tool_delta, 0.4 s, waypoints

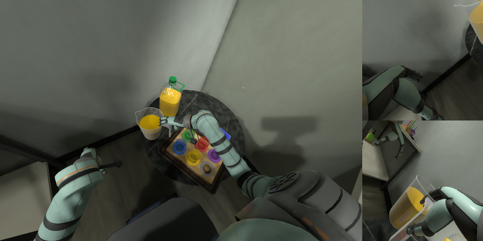R 14 517 291, -34 94 8, -89 -35 29, 51, tips 13 7 105, 17 71 106, 3 69 106. L -235 523 122, 0 100 0, 65 0 -76, 81, tips 13 10 103, 18 -89 104, 3 -89 105. Base. Head -29 39. Camera 1173, 14 83 55, 99 -16 0

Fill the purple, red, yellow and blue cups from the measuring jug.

R527523507497502496485t503536492i500492500m500490497 L500500500500500500500 B500500500 E501500
